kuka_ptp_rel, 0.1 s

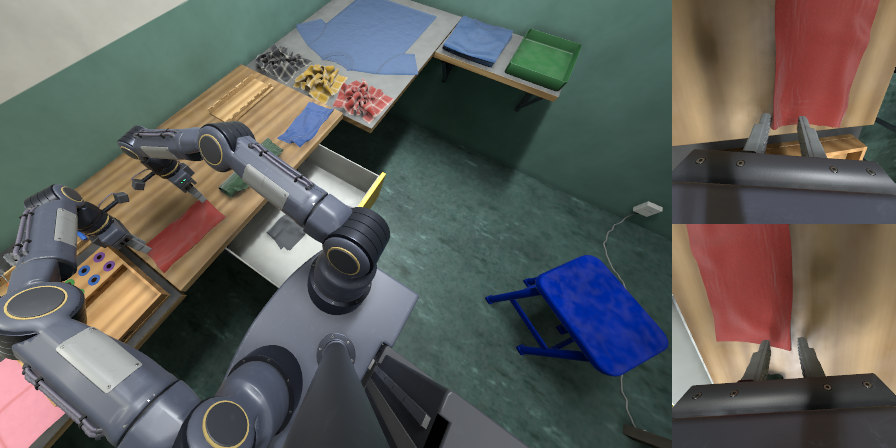R joints -3 80 14 32 -31 87 -72, 629 -112 850, -24 0 -97, 97 -2 -24, 34. L joints -1 83 28 29 -44 91 -72, 632 110 851, -24 0 -97, -97 3 24, 34. Torso joints 543. Base. Head -55 66. Camera 10 -49 1534, 23 -33 -91, -82 -57 0

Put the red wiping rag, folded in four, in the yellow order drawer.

R: PTP_REL {A1 -0.07, A2 -1.54, A3 -0.18, A4 2.10, A5 0.19, A6 -1.12, A7 2.37}
L: PTP_REL {A1 -0.09, A2 -0.65, A3 0.25, A4 0.39, A5 -0.06, A6 0.08, A7 -1.95}
